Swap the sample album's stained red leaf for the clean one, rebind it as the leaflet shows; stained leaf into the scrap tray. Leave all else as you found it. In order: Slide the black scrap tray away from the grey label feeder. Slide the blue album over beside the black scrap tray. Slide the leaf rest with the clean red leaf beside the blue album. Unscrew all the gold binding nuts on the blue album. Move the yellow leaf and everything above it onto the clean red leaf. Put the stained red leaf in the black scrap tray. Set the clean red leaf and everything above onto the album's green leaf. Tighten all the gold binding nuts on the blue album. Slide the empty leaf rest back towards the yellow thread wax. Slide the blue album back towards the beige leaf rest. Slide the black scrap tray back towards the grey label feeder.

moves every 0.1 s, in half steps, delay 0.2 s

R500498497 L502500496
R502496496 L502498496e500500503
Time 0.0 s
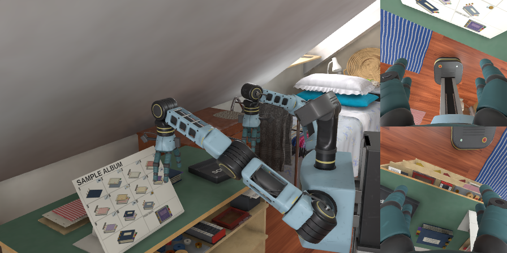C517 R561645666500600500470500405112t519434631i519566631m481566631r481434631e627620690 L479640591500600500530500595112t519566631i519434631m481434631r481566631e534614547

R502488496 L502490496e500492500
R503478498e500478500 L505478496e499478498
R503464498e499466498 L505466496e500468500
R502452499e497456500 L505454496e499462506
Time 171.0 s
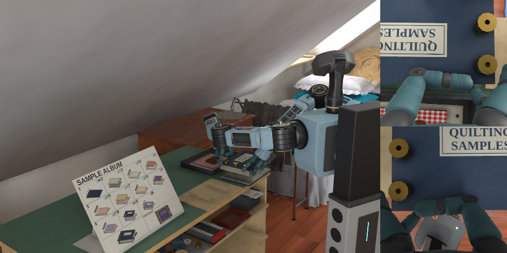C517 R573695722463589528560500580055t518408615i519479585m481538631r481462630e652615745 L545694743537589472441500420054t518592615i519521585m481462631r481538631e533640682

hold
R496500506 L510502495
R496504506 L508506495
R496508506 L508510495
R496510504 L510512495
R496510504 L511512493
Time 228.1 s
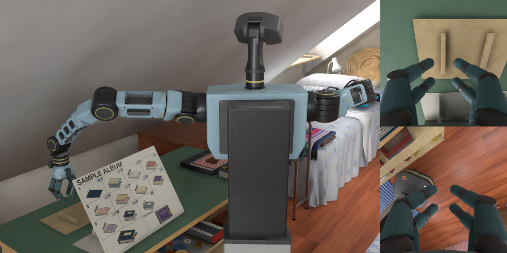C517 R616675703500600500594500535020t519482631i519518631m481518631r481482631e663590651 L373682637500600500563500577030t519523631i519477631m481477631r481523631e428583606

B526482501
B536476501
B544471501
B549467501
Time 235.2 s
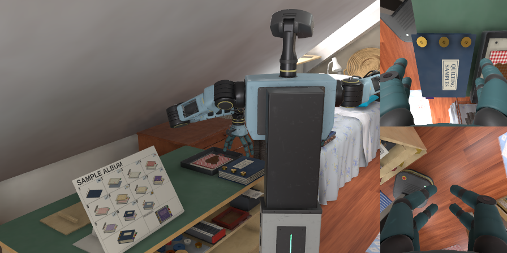C517 R653675751500600500593500536020t519482631i519518631m481518631r481482631e700590699 L554675730500600500425500566112t519566631i519434631m481434631r481566631e486621697

L563524570
L564524572
L565524574
L565522574
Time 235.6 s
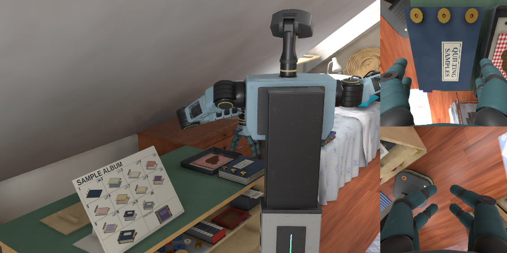C517 R653675751500600500593500536020t519482631i519518631m481518631r481482631e700590699 L563679741500600499425501566112t519566631i519434631m481434631r481566631e496625704

L565522574
L565524574
L563524575
L560526569
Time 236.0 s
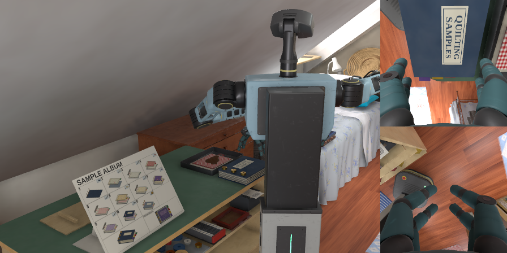C517 R653675751500600500593500536020t519482631i519518631m481518631r481482631e700590699 L574683753500600499425501566112t519566631i519434631m481434631r481566631e510627712

L553528563
L540532548
L525538530
L511542515
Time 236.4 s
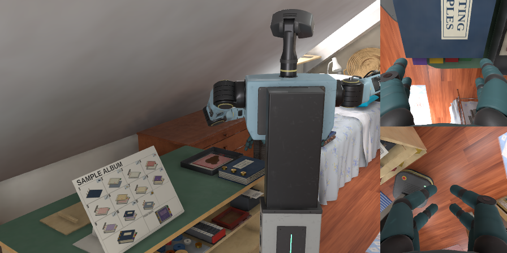C517 R653675751500600500593500536020t519482631i519518631m481518631r481482631e700590699 L584687766500600499425501566112t519566631i519434631m481434631r481566631e526626717

L503542505
L497532499
L495522494
L488510483
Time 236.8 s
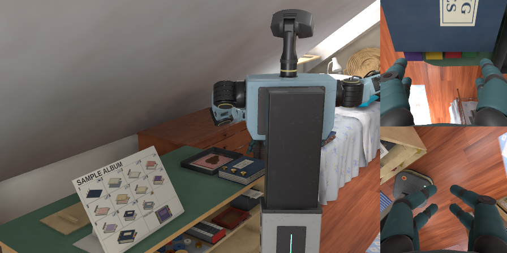C517 R653675751500600500593500536020t519482631i519518631m481518631r481482631e700590699 L588695770500600499425500566112t519566631i519434631m481434631r481566631e533626717

L479504474
L464500459
L451500446500498500500
L440502431
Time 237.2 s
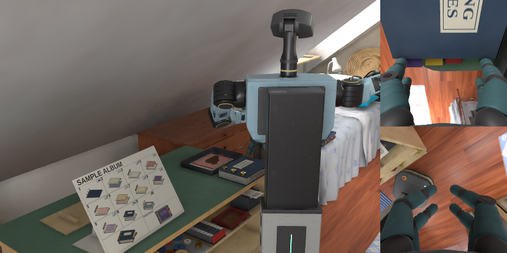C517 R653675751499600500593501536020t519482631i519518631m481518631r481482631e700590699 L586697767500600501425500566112t519566631i519433631m481434631r481566631e531628716

L434500424i500501500
L434502423t500499499
L433502421
L434502423
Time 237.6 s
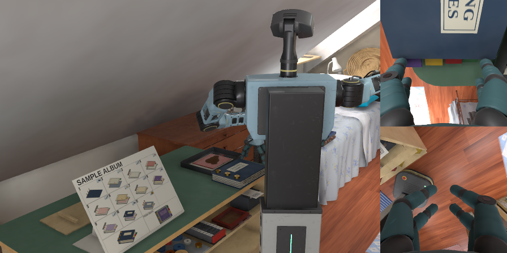C517 R653675751499600500593501536020t519482631i519518631m481518631r481482631e700590699 L577697757501600501424500565112t518566631i519434631m481434631r481566631e517630712

L433500421498498501500
L433502421
L433502421
L433502421t501500501
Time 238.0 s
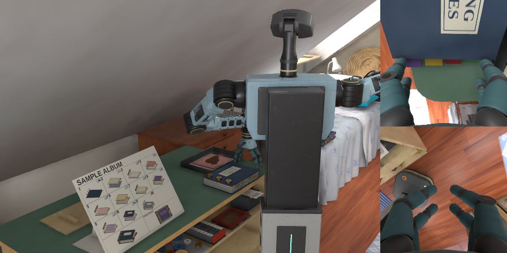C517 R653675751499600500593501536020t519482631i519518631m481518631r481482631e700590699 L568697746501600501424499565112t518566630i519433631m481434631r481566631e503631705

L434502423i500502501
L434502423496498502500
L433502421
L433502421497498499500
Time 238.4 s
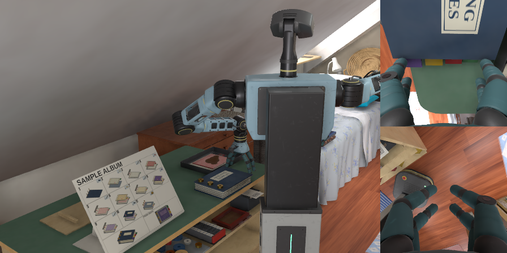C517 R653675751500600500593500536020t519482631i519518631m481518631r481482631e700590699 L556697732501600501423499564112t518567631i519434631m481434631r481566631e491628696

L436502424
L444502436
L457500449t501499500
L476498471
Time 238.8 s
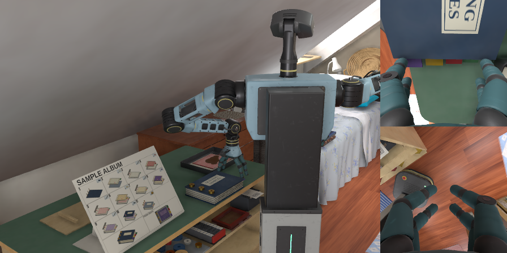C517 R653675751500600500593500536020t519482631i519518631m481518631r481482631e700590699 L546697721501600501423500564112t518567631i519434631m481434631r481566631e480623687

L494492492t501498501
L504480505
L508466507t501499501i500500501
L507452506i500499500
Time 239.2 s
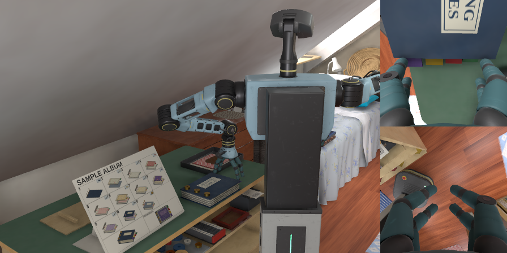C517 R653675751500600500593500536020t519482631i519518631m481518631r481482631e700590699 L542696716501600500423500564112t519566631i519435631m481434631r481566631e476619682

L503446503t499501499
L500450500
L499462498
L500478500
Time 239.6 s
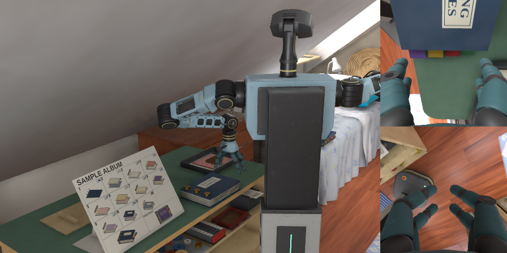C517 R653675751500600500593500536020t519482631i519518631m481518631r481482631e700590699 L542689717501600500423501563112t519565631i519434632m481434631r481566631e476617683

L501490497
hold
hold
hold
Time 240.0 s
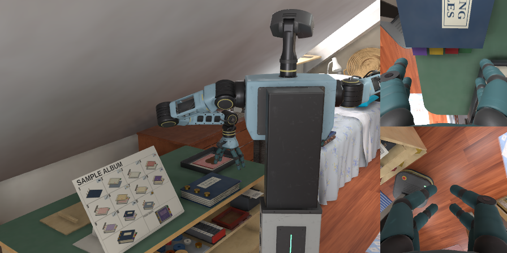C517 R653675751500600500593500536020t519482631i519518631m481518631r481482631e700590699 L542685717501600500423501563112t518566631i519434632m481434631r481566631e475615683

Le501488511
Le501474522
Le500462529
Le501458530
Le503458531
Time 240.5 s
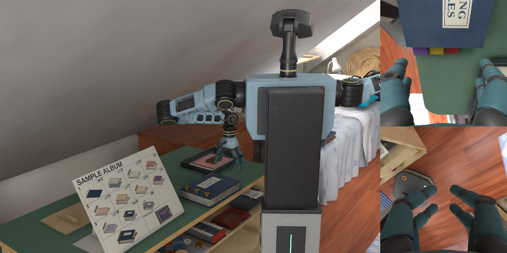C517 R653675751500600500593500536020t519482631i519518631m481518631r481482631e700590699 L543685717501600500423500564112t518566631i519434632m481434631r481566631e475614685

Le503456531
Le506454532
Le509452533
Le511454533
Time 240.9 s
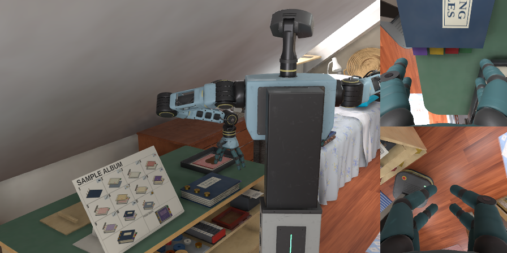C517 R653675751500600500593500536020t519482631i519518631m481518631r481482631e700590699 L543685717501600500423500563112t518566631i519434632m481434631r481566631e475606690

Le513452534
Le519448537
Le518450534
hold
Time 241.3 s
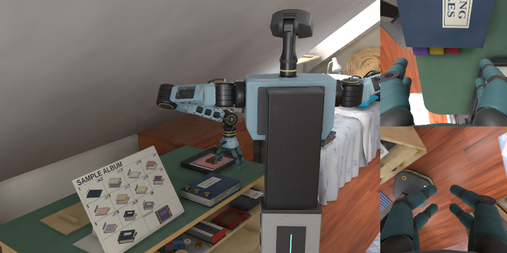C517 R653675751500600500593500536020t519482631i519518631m481518631r481482631e700590699 L543685717501600500423501563112t518566631i519434632m481434631r481566631e476599695

hold
L499498498
hold
hold
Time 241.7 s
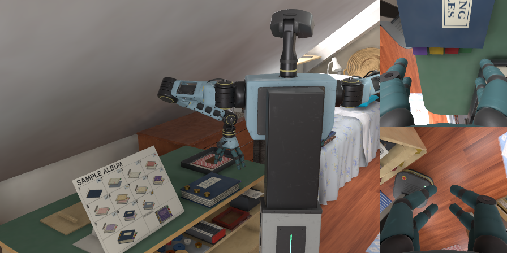C517 R653675751500600500593500536020t519482631i519518631m481518631r481482631e700590699 L543685717501600500423501563112t518566631i519434632m481434631r481566631e478592698

L502500499
L509500500500510500500
L521500502500522500500e515510517
L542500505501544502500
L561500507501564502500
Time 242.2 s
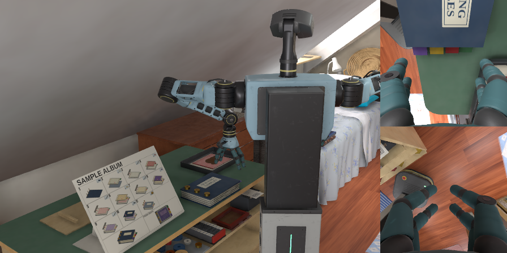C517 R653675751500600500593500536020t519482631i519518631m481518631r481482631e700590699 L543685717501600500423501564112t518566631i519434632m481434631r481566631e478592699

L578502508500584500500
L588502510500594500500
L593502510500598500500e588496572
L593500510500600500500e592492566
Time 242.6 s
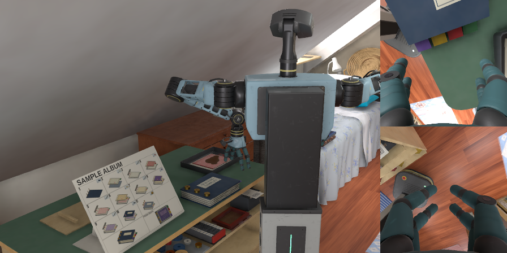C517 R653675751500600500593500536020t519482631i519518631m481518631r481482631e700590699 L553685719500600500454500589112t518566631i519434632m481434631r481566631e485594707

L594500512499600498500e592494557
L593500510501600497500e594500547
L588500510501596497500e588498539
L581500509502588499500
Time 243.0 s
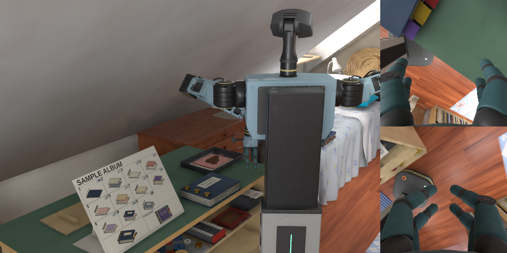C517 R653675751500600500593500536020t519482631i519518631m481518631r481482631e700590699 L567686721499600499503501600112t518566631i519434632m481434631r481566631e501593719

L563500508502570499500
L545500506502550499500
L525500502501528497500
hold
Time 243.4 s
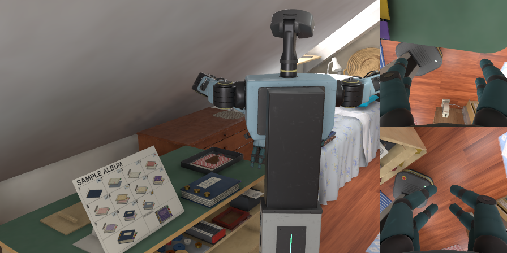C517 R653675751500600500593500536020t519482631i519518631m481518631r481482631e700590699 L582686723499600500556501583112t518566631i519434632m481434631r481566631e515593725

hold
L498498496500500500500
hold
hold
L499500498
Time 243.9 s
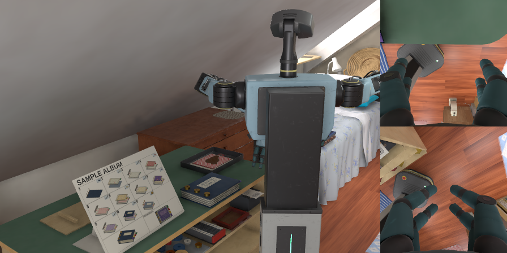C517 R653675751500600500593500536020t519482631i519518631m481518631r481482631e700590699 L584686723500600500563500578112t518566631i519434632m481434631r481566631e518593725

B498502500
B491506500
B480513500
B470520500
B461527500
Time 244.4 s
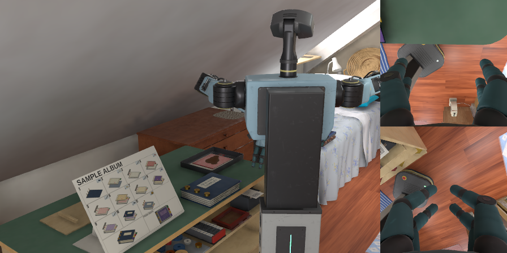C517 R652676750499600500593501536020t519482631i519518631m481518631r481482631e699590697 L584686722499600500562501578112t518566631i519434632m481434631r481566631e517593724

B455531500
B450534500
B448535501
B447536501
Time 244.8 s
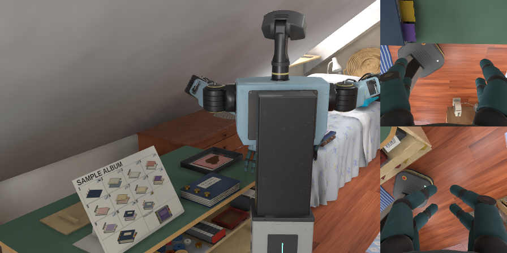C517 R640675734500600500593500536020t519482631i519518631m481518631r481482631e688590682 L571686706500600500562500578112t518566631i519434632m481434631r481566631e505593709

B449535500
B453532500
B459528500
B467523500
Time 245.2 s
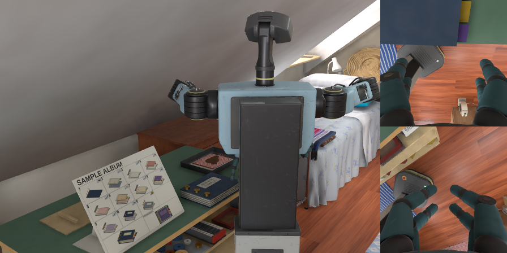C517 R625675716500600500593500536020t519482631i519518631m481518631r481482631e670590661 L556686687499600500562500578112t518566631i519434632m481434631r481566631e488593687

B476517500
B486509500
hold
hold
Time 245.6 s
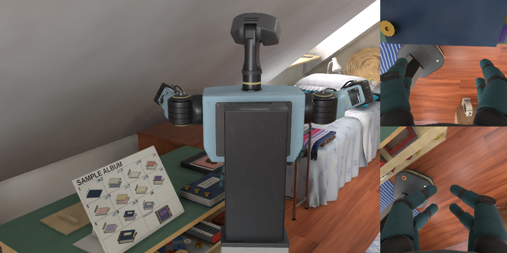C517 R611675698500600500593500536020t519482631i519518631m481518631r481482631e659590647 L542686670500600500562500578112t518566631i519434632m481434631r481566631e477593673

hold
hold
hold
hold
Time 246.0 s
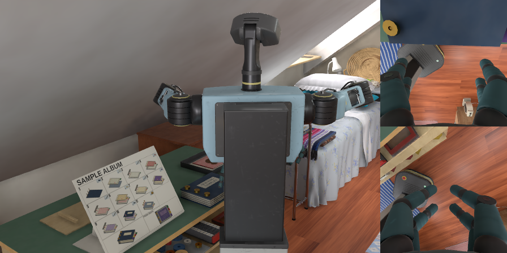C517 R611676698500600500593500536020t519482631i519518631m481518631r481482631e658590646 L542686670500600500562501578112t518566631i519434632m481434631r481566631e476593672

hold
hold
L500508500
L498516501
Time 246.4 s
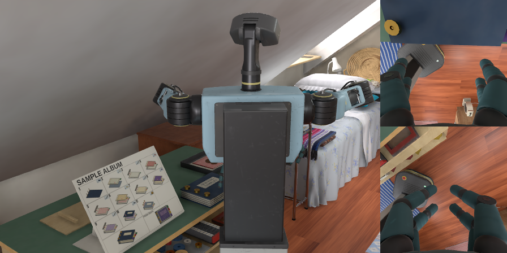C517 R611675698500600500593500536020t519482631i519518631m481518631r481482631e658590645 L542686669500600500562500578112t518566631i519434632m481434631r481566631e476593672

L498530501
L497542503
L498550505
L496550506
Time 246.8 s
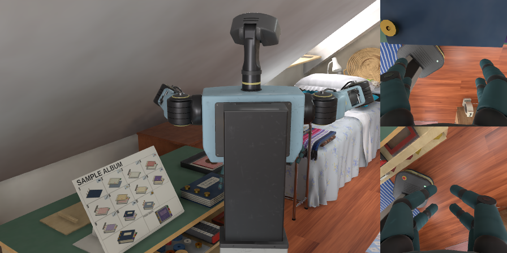C517 R611675698500600500593500536020t519482631i519518631m481518631r481482631e658590645 L542689670499600500562500578112t518566631i519434632m481434631r481566631e476595672

L495540504
L493528503
L484514509
L472506515
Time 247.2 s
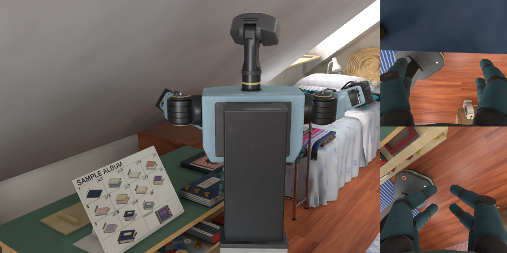C517 R611675698500600500593500536020t519482631i519518631m481518631r481482631e658590645 L542697671499600500562501578112t518566631i519434632m481434631r481566631e478600672

L451500523
L432500529
L417500536
L410498539i500500499
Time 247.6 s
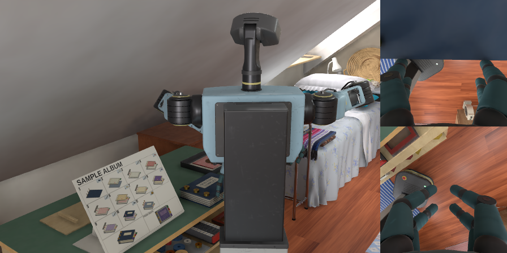C517 R611675698500600500593500536020t519482631i519518631m481518631r481482631e658590645 L539699673500600500562500578112t518566631i519434632m481434631r481566631e475600671

L406498539t501500501e427496470
L404498540e424498464
L403500538e433498465
L404500540t501499500e436502461
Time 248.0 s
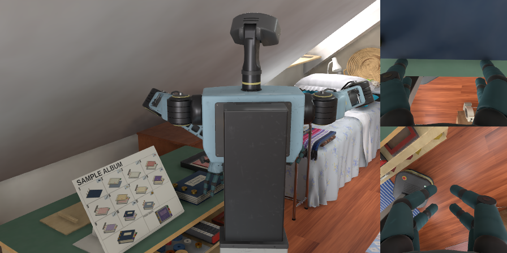C517 R611675698500600500593500536020t519482631i519518631m481518631r481482631e658590645 L524698680500600500562500578112t518567631i519435631m481434631r481566631e464598667

L406500539i500499500e442506460
L406498539
L406498539
L406498539
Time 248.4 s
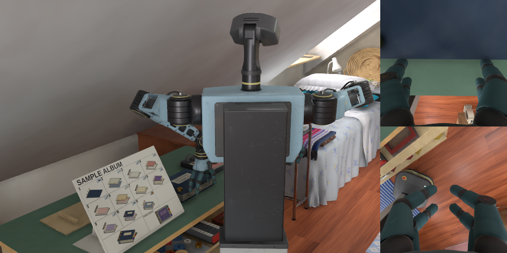C517 R611675698500600500593500536020t519482631i519518631m481518631r481482631e658590645 L510698686500600500562500578112t519566631i519435631m481434631r481566631e452598661

L406498539i500499500
L406498541
L406498541
L407498538
